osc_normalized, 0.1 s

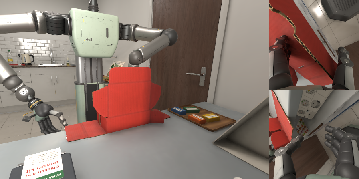R 345 -266 793, 49 54 -68, -44 -52 -73, 57, tips 0 -38 145, 23 37 147, 0 37 146, -23 36 147. L 421 82 829, 8 -6 -99, -76 64 -10, 126, tips 0 77 145, 23 -75 147, 0 -74 146, -23 -74 146. Base. Camera 1074 -290 1146, -83 51 -22, 51 86 3

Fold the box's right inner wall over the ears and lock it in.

[0.049, 0.009, -0.038, 0.061, -0.046, -0.027, 0.14, 0.000, 0.000, 0.000, 0.000, 0.000, 0.000, 0.000, 0.000, 0.000, 0.000, 0.000, 0.000, 0.000, 0.000, 0.000, 0.000, 0.000, 0.000, -0.87, 0.000, 0.000, 0.000, 0.000, 0.000, 0.000, 0.000, 0.000, 0.000, 0.000, 0.000, 0.000, 0.000, 0.000, 0.000]
